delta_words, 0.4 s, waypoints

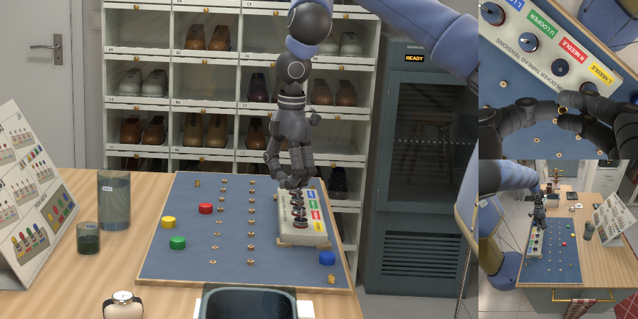R 125 492 1458, 0 100 1, 55 1 -83, 0, tips 0 -12 158, 15 8 160, -15 10 160. Camera 610, 1 29 96, 100 -4 0

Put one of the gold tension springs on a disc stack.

R right 17 down 8 near 54 ccw 1t500501499i500499500m500499499
